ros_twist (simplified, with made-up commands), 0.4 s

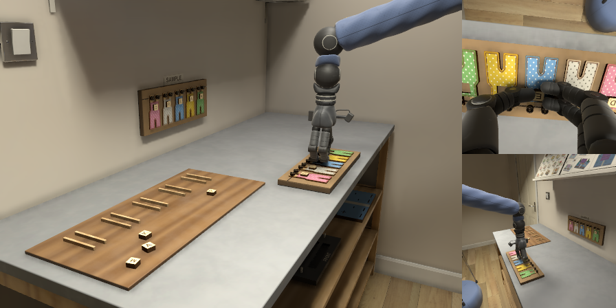R 697 -636 32, -1 0 -100, -10 100 0, 10, tips 0 -18 159, 15 12 158, -15 17 160. Base. Camera 283 590 418, 50 -82 -28, -85 -52 1

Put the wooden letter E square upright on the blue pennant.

twist: {linear: {x: 0.001, y: 0.000, z: -0.008}, angular: {x: 0.00, y: 0.00, z: 0.00}}
gripper: {position: 0.000}
thumb: {thumb_x: 0.000, thumb_y: 0.000, thumb_z: 0.000}
index: {index_x: 0.000, index_y: 0.000, index_z: 0.000}
middle: {middle_x: 0.000, middle_y: 0.000, middle_z: 0.000}
cmd_vel: {linear: {x: 0.000, y: 0.000}, angular: {z: 0.000}}
